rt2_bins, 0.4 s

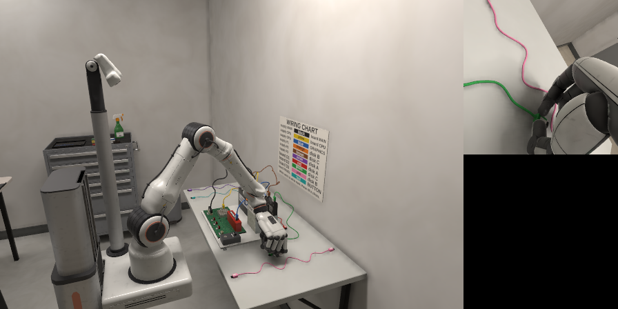R 567 32 14, -18 -7 -98, 41 -91 -1, 0, tips 24 50 154, 26 80 157, 9 64 89, -14 61 80, -31 59 72. Base. Camera 33 -931 814, 33 90 -29, 94 -34 -1

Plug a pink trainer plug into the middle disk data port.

0 125 130 121 128 128 128 255 128 128 128 128 128 128 128 128 128 128 128 128 128 128 128 128 128 128
